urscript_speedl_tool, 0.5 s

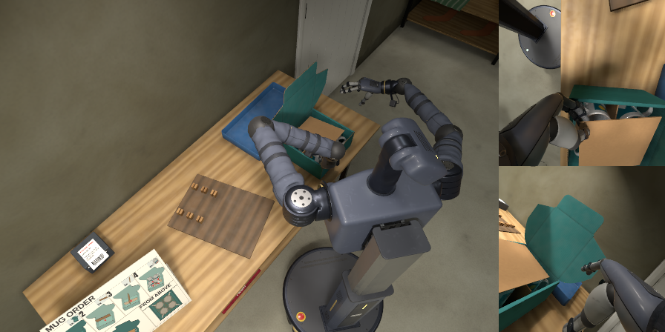R 407 1235 1165, -55 82 16, -79 -57 23, 96, tips 15 -12 123, 24 105 124, 6 106 125, -10 40 66, -21 39 60. L 252 1309 907, -2 48 88, -4 -88 48, 6, tips 15 -37 124, 24 -58 125, 7 -58 126, -10 -43 56, -22 -42 51. Base. Camera 1451, -5 84 54, 100 6 0

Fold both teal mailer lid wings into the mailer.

speedl(in_tool([0.000, 0.000, 0.000, 0.00, 0.00, 0.00]), a=5) # right
rq_move(0) # right
set_thumb([0.000, 0.000, 0.000]) # right
set_index([0.000, 0.000, 0.000]) # right
set_middle([0.000, 0.000, 0.000]) # right
set_ring([0.000, 0.000, 0.000]) # right
set_little([0.000, 0.000, 0.000]) # right
speedl(in_tool([-0.003, 0.004, -0.114, 0.10, 0.00, 0.00]), a=5) # left
rq_move(234) # left
set_thumb([0.000, 0.002, 0.000]) # left
set_index([0.000, 0.000, 0.000]) # left
set_middle([0.000, 0.000, 0.000]) # left
set_ring([0.001, 0.001, 0.011]) # left
set_little([0.000, 0.006, 0.007]) # left
set_base([0.000, 0.000, 0.000])
